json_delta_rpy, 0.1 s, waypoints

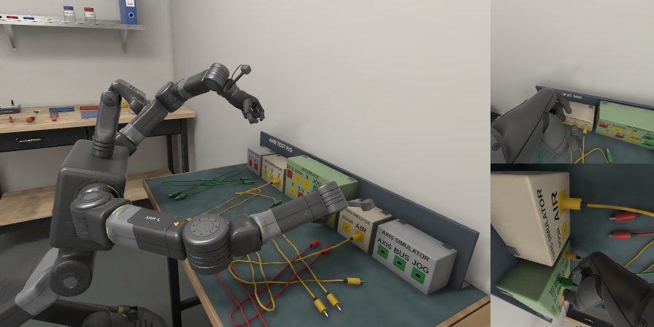R 719 -237 96, 40 91 4, -2 5 -100, 10, tips 16 30 124, 16 65 125, 7 44 64, -10 42 58, -22 40 52. L 617 43 273, 36 -37 -85, -72 -70 0, 13, tips 17 -27 106, 17 -67 108, 6 -44 74, -10 -40 66, -21 -39 59. Base. Camera 231 -990 531, 29 89 -35, 95 -30 2

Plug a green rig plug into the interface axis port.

{"right": {"position": {"x": -16.2, "y": -0.1, "z": -4.1}, "rotation": {"roll": -24.0, "pitch": -3.9, "yaw": 0.2}, "grip": 0.12, "thumb": {"thumb_x": 0.1, "thumb_y": -1.7, "thumb_z": 0.0}, "index": {"index_x": 0.0, "index_y": 0.8, "index_z": 0.9}, "middle": {"middle_x": 0.0, "middle_y": -0.3, "middle_z": 6.0}, "ring": {"ring_x": 0.0, "ring_y": -1.5, "ring_z": 6.4}, "little": {"little_x": 0.5, "little_y": -0.5, "little_z": 4.5}}, "left": {"position": {"x": -0.3, "y": -0.4, "z": -0.1}, "rotation": {"roll": 0.1, "pitch": 0.2, "yaw": 0.5}, "thumb": {"thumb_x": 0.2, "thumb_y": 0.5, "thumb_z": -0.7}, "index": {"index_x": -0.3, "index_y": 0.2, "index_z": -0.1}, "middle": {"middle_x": 0.0, "middle_y": 0.1, "middle_z": -0.3}, "ring": {"ring_x": 0.0, "ring_y": 0.0, "ring_z": 0.1}, "little": {"little_x": -0.4, "little_y": 0.4, "little_z": -0.5}}, "base": {"forward": -0.2, "left": -0.1, "turn_left": 0.0}}
